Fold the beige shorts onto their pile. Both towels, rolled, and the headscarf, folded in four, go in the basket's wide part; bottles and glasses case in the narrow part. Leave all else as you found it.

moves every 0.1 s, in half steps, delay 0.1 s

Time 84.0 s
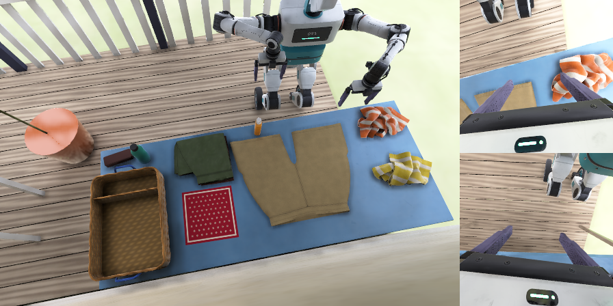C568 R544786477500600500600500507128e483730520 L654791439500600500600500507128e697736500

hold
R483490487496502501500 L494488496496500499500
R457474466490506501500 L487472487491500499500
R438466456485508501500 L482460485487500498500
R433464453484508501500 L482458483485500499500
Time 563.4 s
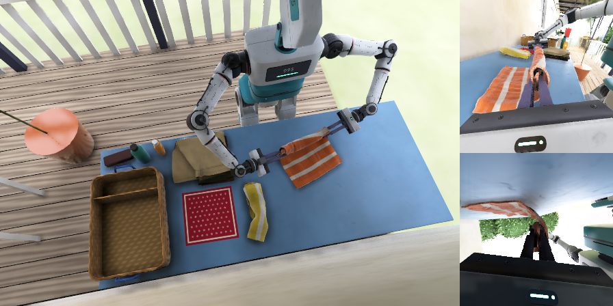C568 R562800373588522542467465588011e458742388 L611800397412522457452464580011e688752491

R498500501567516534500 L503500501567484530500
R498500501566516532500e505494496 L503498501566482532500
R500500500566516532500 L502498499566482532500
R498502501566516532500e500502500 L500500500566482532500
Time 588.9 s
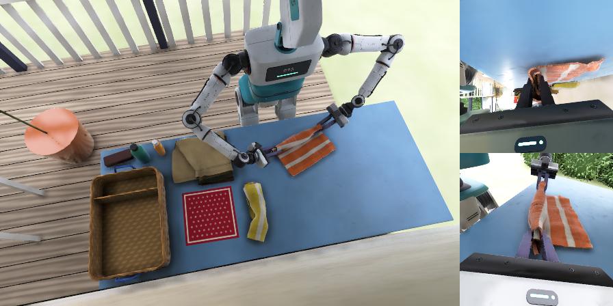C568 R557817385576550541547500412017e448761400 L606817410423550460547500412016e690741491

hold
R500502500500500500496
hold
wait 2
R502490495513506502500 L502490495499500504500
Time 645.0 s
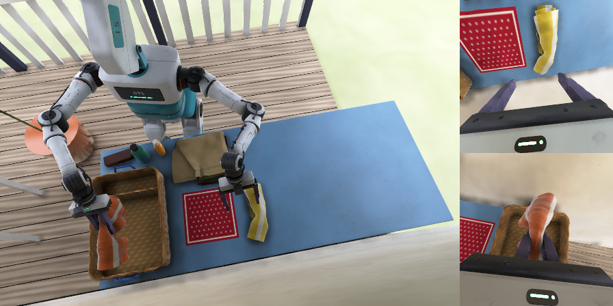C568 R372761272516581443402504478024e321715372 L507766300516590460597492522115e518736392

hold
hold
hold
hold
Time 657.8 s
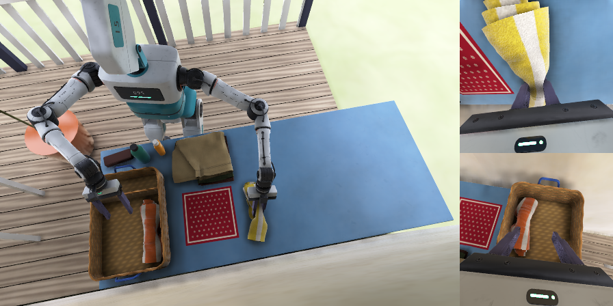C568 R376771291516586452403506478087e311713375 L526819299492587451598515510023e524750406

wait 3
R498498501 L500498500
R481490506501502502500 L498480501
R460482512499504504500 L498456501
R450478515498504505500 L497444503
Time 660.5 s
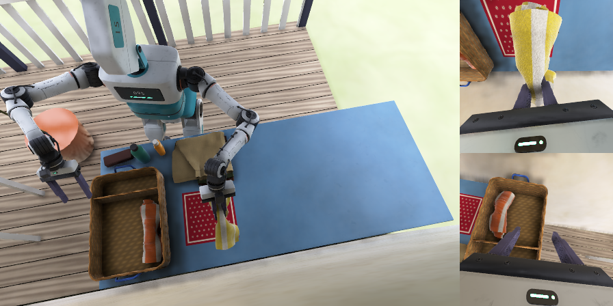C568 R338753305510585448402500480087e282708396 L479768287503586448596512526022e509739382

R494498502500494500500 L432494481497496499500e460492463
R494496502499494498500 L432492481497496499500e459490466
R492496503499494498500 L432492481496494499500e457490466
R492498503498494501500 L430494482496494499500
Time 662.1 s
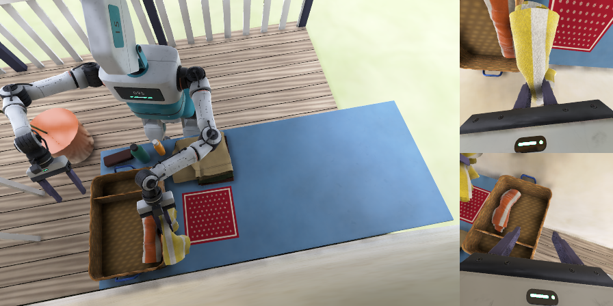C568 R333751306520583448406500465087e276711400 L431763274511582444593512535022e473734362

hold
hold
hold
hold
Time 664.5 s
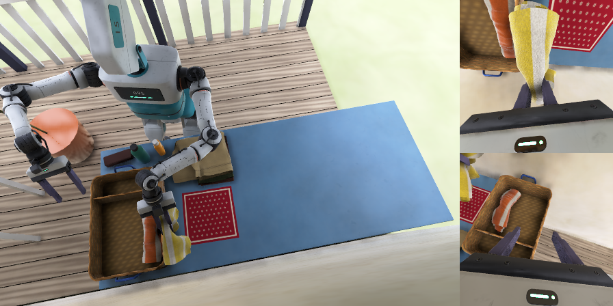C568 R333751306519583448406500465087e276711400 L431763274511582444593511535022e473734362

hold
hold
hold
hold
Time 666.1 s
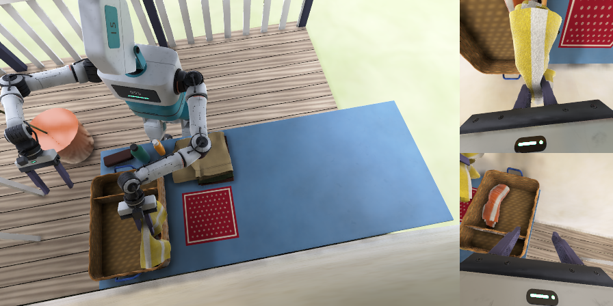C568 R311751318511583446402500479087e269711423 L402763270503582443597511521022e454734349

R501500502 B500500449
B500500463
R502500499 B500500481
R503500497 L504500499
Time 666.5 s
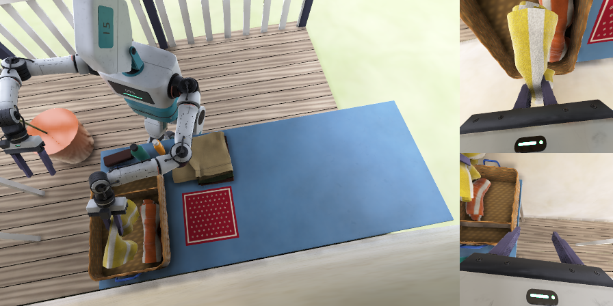C568 R293751331504583445400500493087e266711438 L376763271495582443599511508022e442733343

L506500498
hold
R500500500
hold
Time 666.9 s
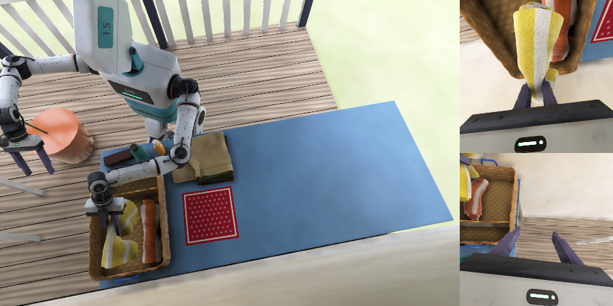C568 R293751331504583445400500493087e266711437 L377763271495582443599512508022e443734343

hold
hold
hold
L475512496
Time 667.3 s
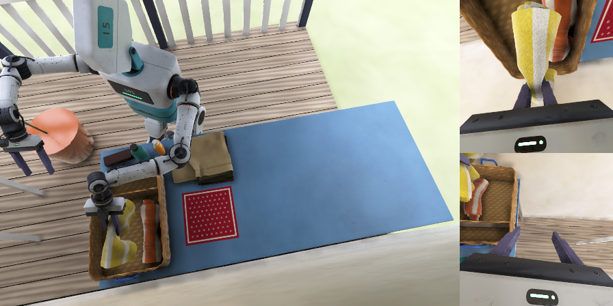C568 R293751331504583445400500493087e266711437 L377763271495582443599511508022e442734343

L451526493503498501500
L440532493
L440530491503498501500
L442528492503498501500
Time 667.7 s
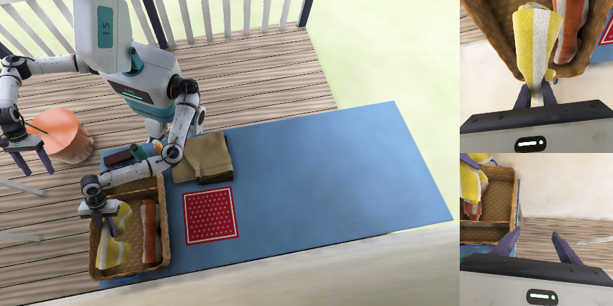C568 R293751331504583445400500493087e266711437 L367769270495583445599512509022e429734345

L447526493502498499500
L466516495
hold
L500498500
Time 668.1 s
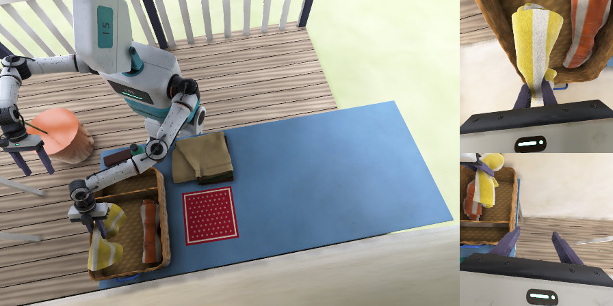C568 R293751331504583445400500493087e266711437 L358773268497584446599511511022e419733349

hold
hold
hold
hold
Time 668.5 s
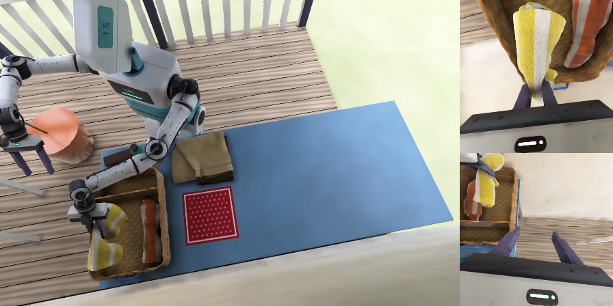C568 R293751331504583445400500493087e266711437 L358773268496584446599511511022e419733349

hold
hold
hold
hold
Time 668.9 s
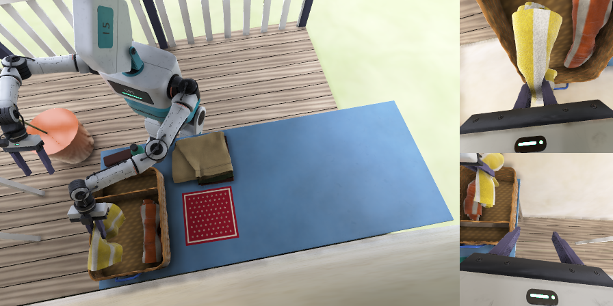C568 R293751331504583445400500493087e266711437 L358773268496584446599511511022e419733349

hold
hold
hold
hold
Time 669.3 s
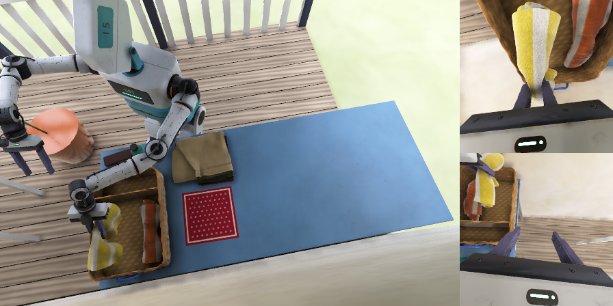C568 R293751331504583445400500493087e266711437 L358773268496584446599511511022e419733349

hold
hold
hold
hold
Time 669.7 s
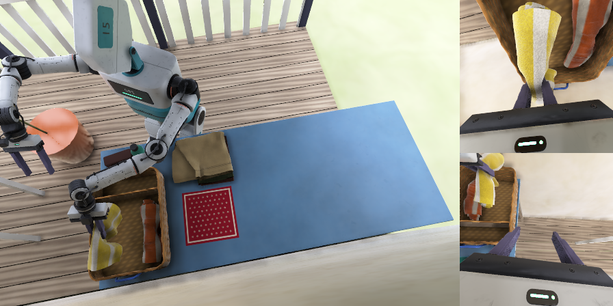C568 R293751331504583445400500493087e266711437 L358773268496584446599511511022e419733349

hold
hold
hold
hold
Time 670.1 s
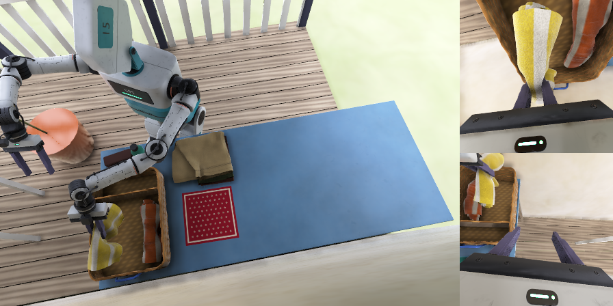C568 R293751331504583445400500493087e266711437 L358773268496584446599511511022e419733349

hold
hold
hold
hold
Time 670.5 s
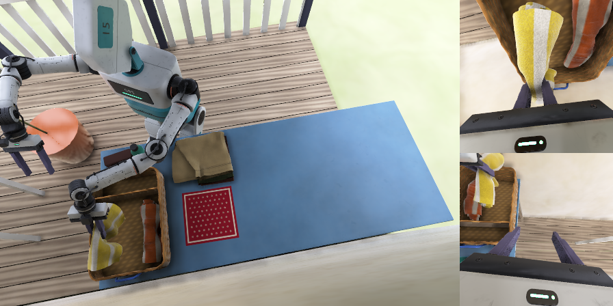C568 R293751331504583445400500493087e266711437 L358773268496584446599511511022e419733349

hold
hold
hold
hold
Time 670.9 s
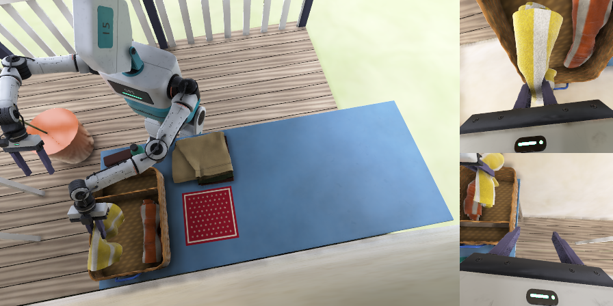C568 R293751331504583445400500493087e266711437 L358773268496584446599511511022e419733349

hold
hold
L499524503503494501500
L500552506504488501500
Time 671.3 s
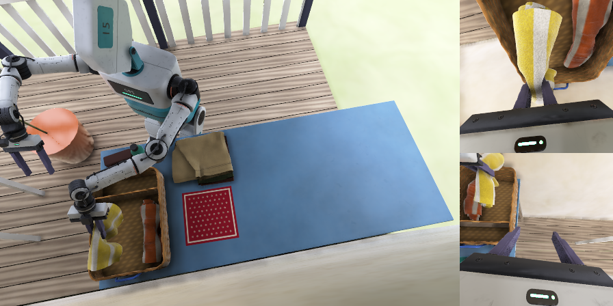C568 R293751331504583445400500493087e266711437 L358774268497584446599511511022e419734349

L501564508504484501500
L499560509504484501500
L499560509504486501500
L501558508504486499500
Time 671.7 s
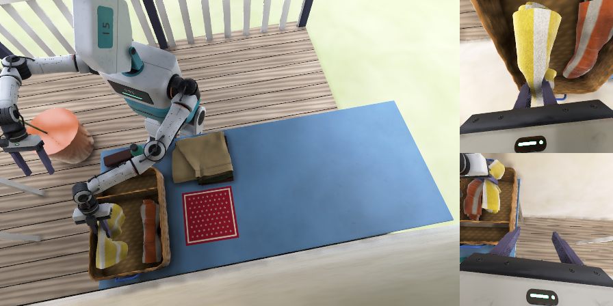C568 R293751331504583445400500493087e266711437 L358787270502586449597511523022e415739351

L504552507504490499500
L506542504
L511538501502498499500
L513536500504498499500
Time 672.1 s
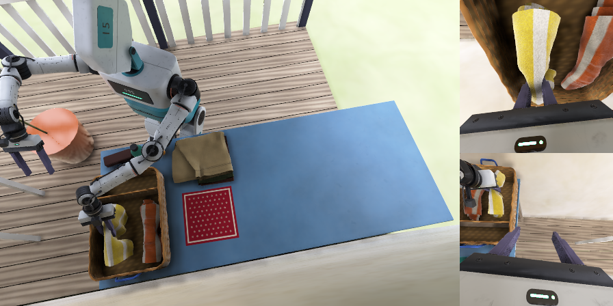C568 R293751331504583445400500493087e266711437 L359798271505587451595510528022e413744352

L521530506504498499500
L532520508501498497500e543516483
L541516507501498497500e546512480
L539516508503498497500
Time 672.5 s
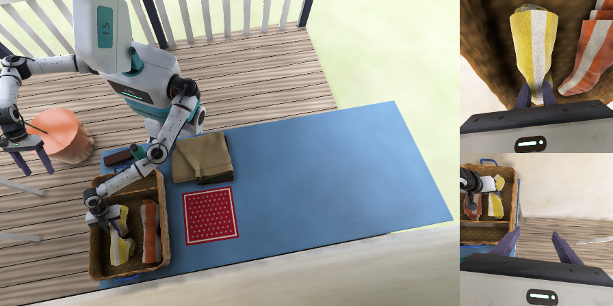C568 R293751331504583445400500493087e266711437 L364804272507588452595508529022e421748349

L539516508503496497500
L539516508
L539516508501498497500
L538516506501498496500
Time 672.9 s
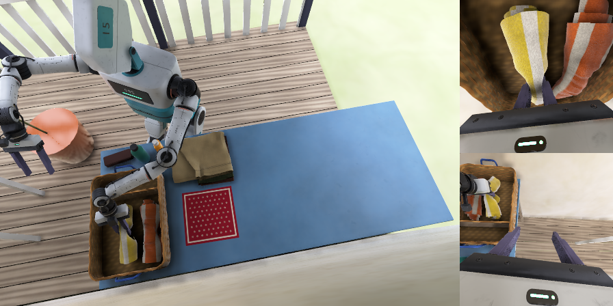C568 R293751331504583445400500493087e266711437 L373808274509588454595506531022e430751347

L531516504
L523516505501500497500
L518514504503500497500
L516514503
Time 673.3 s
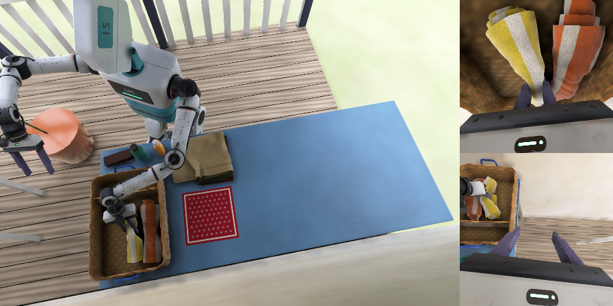C568 R293751331504583445400500493087e266711437 L379811275511588454595504531022e435754347

L504516501501502497500
L493518498499504498500
L484518497500504500500
L484516497500504500500
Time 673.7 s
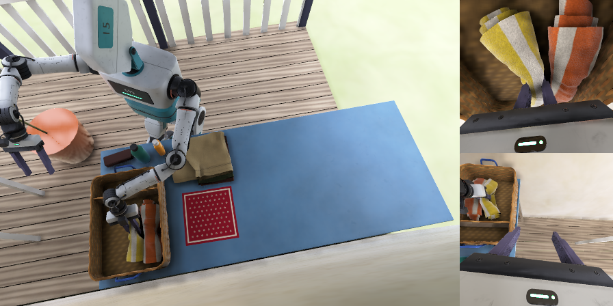C568 R293751331504583445400500493087e266711437 L379815275511588455596503529022e433755347

hold
L496504501498502501500
hold
hold
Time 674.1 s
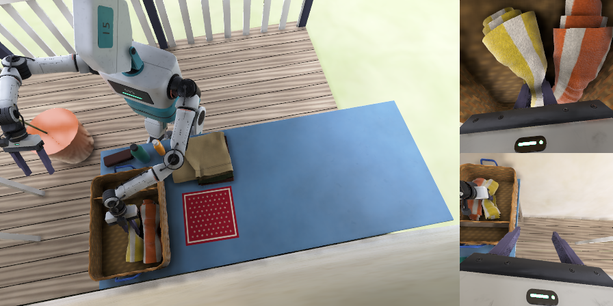C568 R293751331504583445400500493087e266711437 L378816275510588454596503527022e433756348

hold
hold
L502484499502508499500
L504468501502516499500
L508460499500518500500
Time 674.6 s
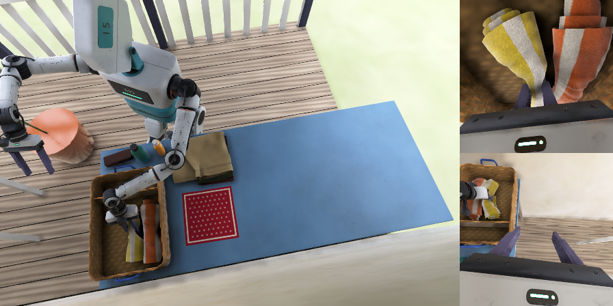C568 R293751331504583445400500493087e266711437 L378814275509588454597503523022e436755347

L506462500500516500500
L504476501500510500500
L502490499
L500498500500502500500
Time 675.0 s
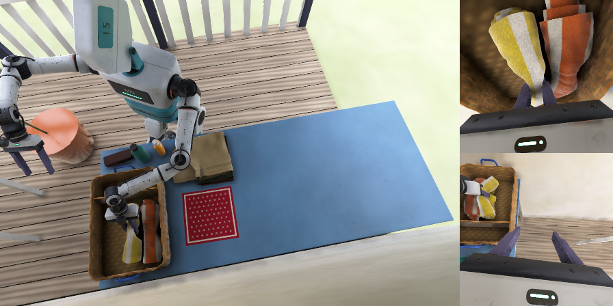C568 R293751331504583445400500493087e266711437 L379808275504588453599503514022e440753346

hold
hold
hold
hold
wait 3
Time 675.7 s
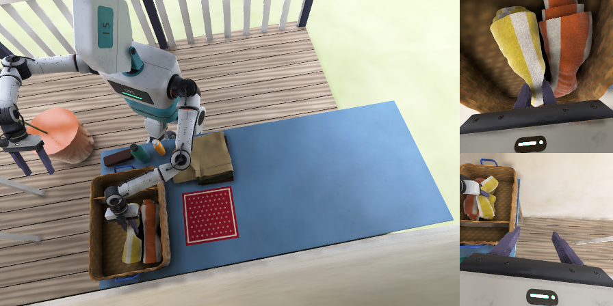C568 R293751331504583445400500493087e266711437 L379808275504588453599503514022e440753346

hold
L493516498e492500501
L486534496500500500500e482506504
L482540498500498500500e479512507
L487536498
